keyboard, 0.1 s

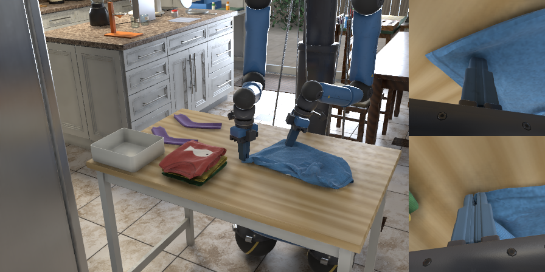R 121 710 1380, 0 100 -1, 79 1 62, 4. L 306 707 1479, -31 95 4, 3 5 -100, 0. Base. Camera 1505, -1 41 91, 100 3 0

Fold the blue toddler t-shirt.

-
